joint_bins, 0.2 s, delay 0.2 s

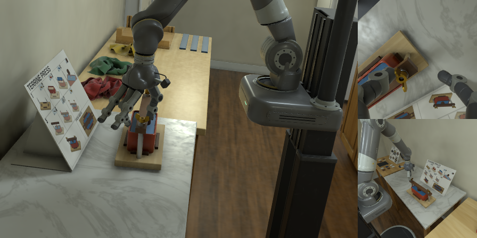R joints 0 22 20 119 -24 47 -30, 497 136 1021, 0 0 -100, 70 71 0, 70, tips 0 -48 175, 30 125 157, 0 45 176, -30 125 157. Torso joints 839. Base. Camera 499 1676 1654, -7 -92 -38, -99 4 11

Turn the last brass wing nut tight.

131 137 133 116 122 135 101 119 128 128 128 128 128 128 128 128 128 128 128 128 128 128 128 128
